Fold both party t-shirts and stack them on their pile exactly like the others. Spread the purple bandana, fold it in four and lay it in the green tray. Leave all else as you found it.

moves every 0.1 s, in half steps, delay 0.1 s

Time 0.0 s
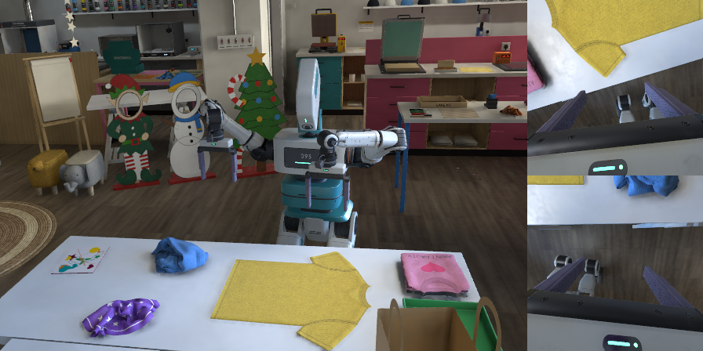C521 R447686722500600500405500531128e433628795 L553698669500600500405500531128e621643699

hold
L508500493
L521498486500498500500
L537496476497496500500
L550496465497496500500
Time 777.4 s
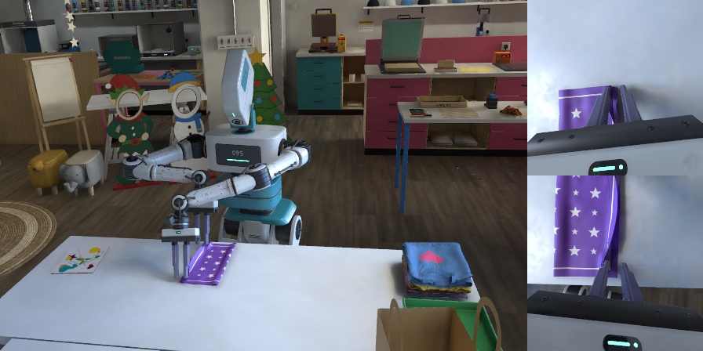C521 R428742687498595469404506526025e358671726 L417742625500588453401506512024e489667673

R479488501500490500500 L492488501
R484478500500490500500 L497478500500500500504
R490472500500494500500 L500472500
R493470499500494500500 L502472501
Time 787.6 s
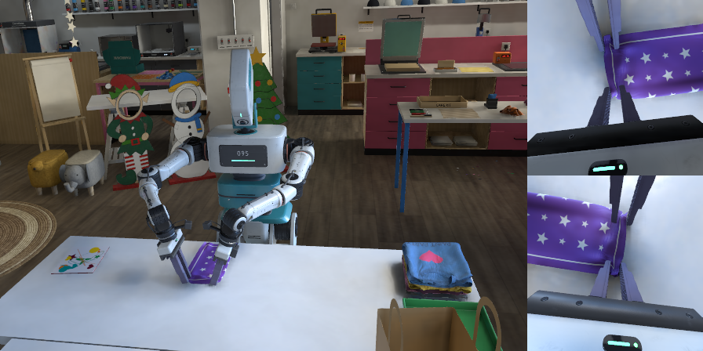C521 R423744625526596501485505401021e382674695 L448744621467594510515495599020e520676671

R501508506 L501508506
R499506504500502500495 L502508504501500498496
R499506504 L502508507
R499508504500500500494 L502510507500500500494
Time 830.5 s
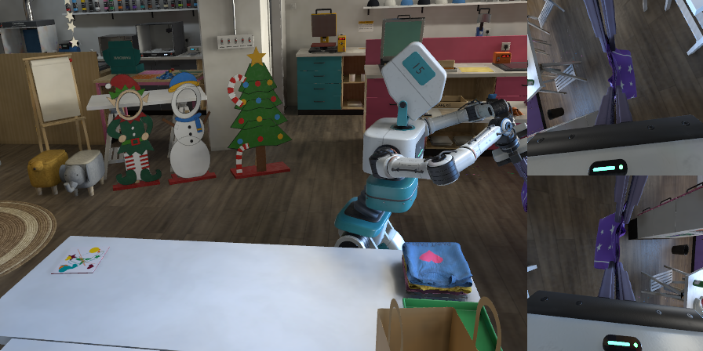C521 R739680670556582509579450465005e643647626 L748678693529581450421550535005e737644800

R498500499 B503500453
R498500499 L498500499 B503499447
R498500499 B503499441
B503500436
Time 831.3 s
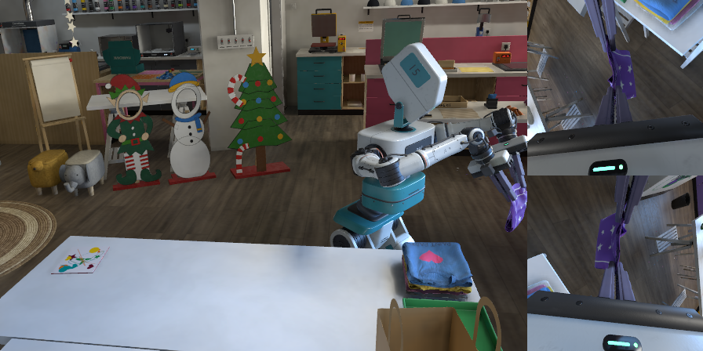C521 R704680632555582488561450439005e599647625 L721678650509581443438550561005e748644756

B505500420
B505499419
B504499418
B504500419
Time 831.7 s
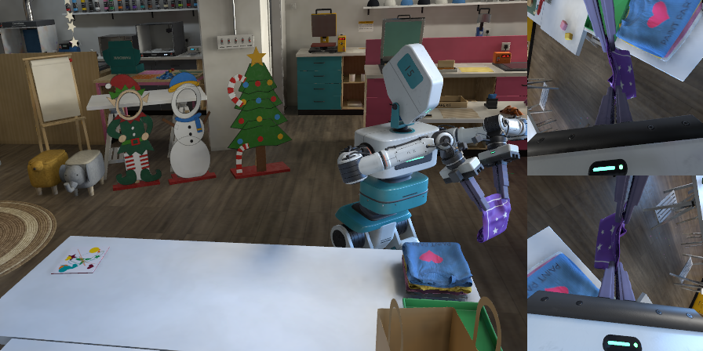C521 R672680614551582475544450426005e570647634 L694678628494581442456550575005e747644724

L500498500 B504500421
B505500423
B504500425
B504500429
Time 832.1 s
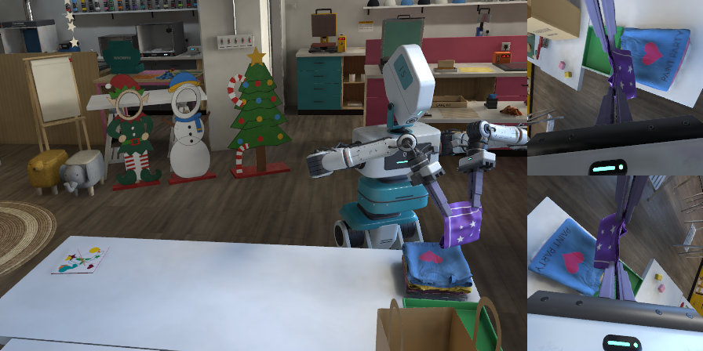C521 R639680606543582463525450417005e544647650 L663678614480581445476550583005e738644694

B504499433
B504499438
B503500443
L502500501 B502500449
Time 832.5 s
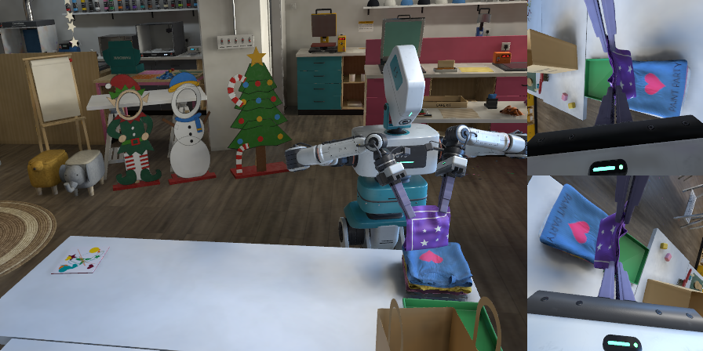C521 R610680605535582455508450414005e526647668 L635678608470581450493550586005e724644671

B502500456
R501500498 B502500463
B502500470
R503500500 B502500478
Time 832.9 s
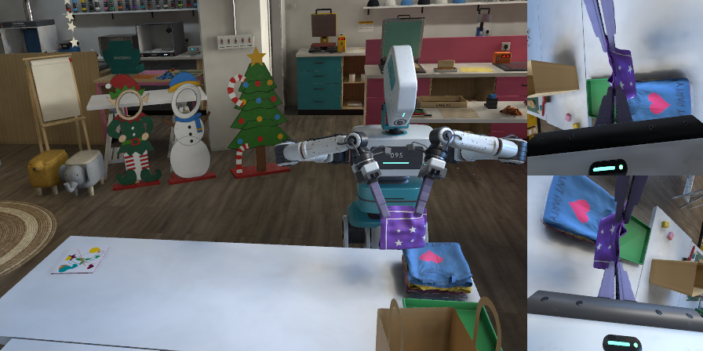C521 R592680608529582451496450414005e516647682 L617678608464581455504550586005e713644657

L502500501 B501500485
R503500500 L503500500
hold
hold
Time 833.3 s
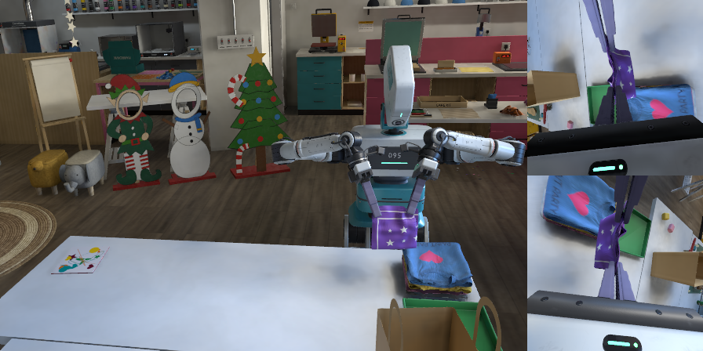C521 R587680609527582450493450414005e513647687 L613678608462581456507550586005e709644653

hold
hold
hold
hold
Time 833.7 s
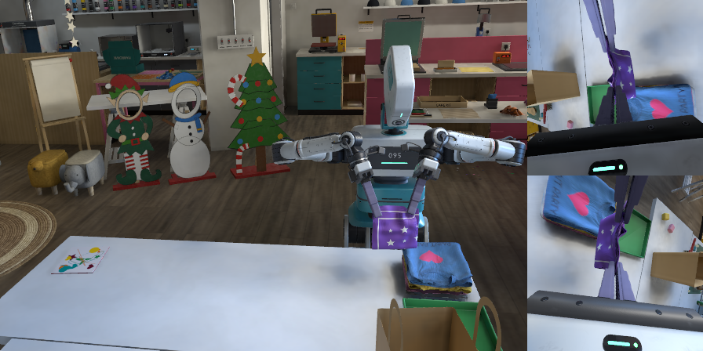C521 R588680609527582450493450414005e514647687 L613678608462581456507550586005e709644653

hold
hold
hold
hold
hold
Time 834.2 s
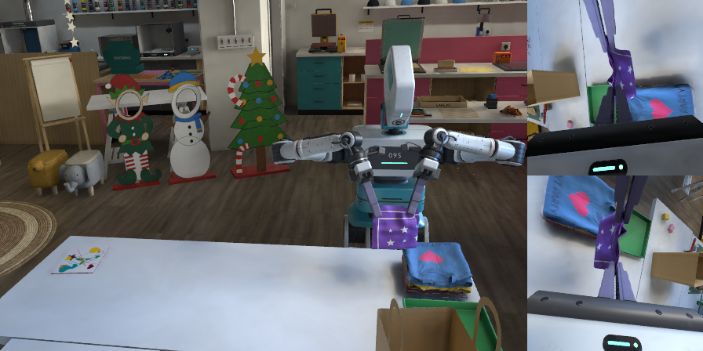C521 R588680609527582450493450414005e514647687 L613678608462581456507550586005e709644653

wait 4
B502500502
B505500504
B507500506
B507500506
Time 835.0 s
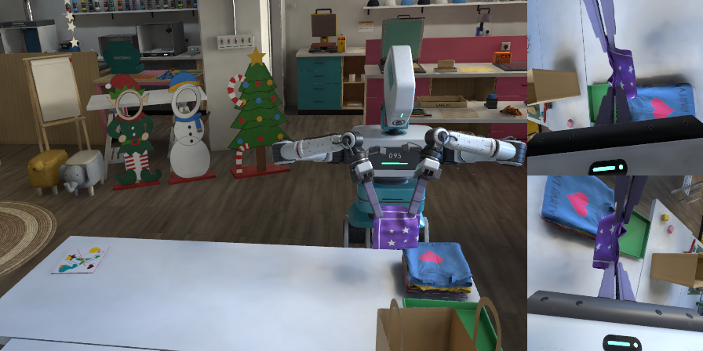C521 R589680607527582450494450414005e514647685 L614678606462581456506550586005e709644652

B504500504
hold
hold
hold
